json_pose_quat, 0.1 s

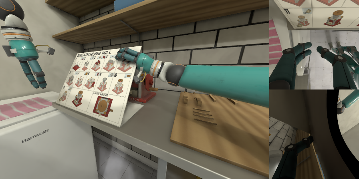R 557 211 228, 10 95 30, -83 -9 56, 0, tips 0 -8 144, 12 4 146, -12 6 147. L 409 480 124, 14 -4 -99, -24 -97 0, 13, tips 0 16 145, 12 -15 147, -12 -15 146. Base. Head 18 14. Camera 197 29 186, 92 30 -24, 31 -95 0
{"right": {"position": [0.557, 0.211, 0.228], "rotation": [0.405, -0.242, 0.540, 0.697], "gripper": 0.000, "thumb": [0.000, -0.008, 0.144], "index": [0.012, 0.004, 0.146], "middle": [-0.012, 0.006, 0.147]}, "left": {"position": [0.409, 0.480, 0.124], "rotation": [0.010, 0.990, -0.122, 0.071], "gripper": 0.013, "thumb": [0.000, 0.016, 0.145], "index": [0.012, -0.015, 0.147], "middle": [-0.012, -0.015, 0.146]}, "base": [0.000, 0.000, 0.000], "head": [0.316, 0.245]}

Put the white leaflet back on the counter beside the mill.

{"right": {"thumb": [0.000, 0.011, 0.134], "index": [0.012, -0.010, 0.140], "middle": [-0.012, -0.018, 0.133]}, "left": {"gripper": 0.019, "thumb": [0.000, 0.021, 0.145], "index": [0.012, -0.020, 0.147], "middle": [-0.012, -0.020, 0.146]}}
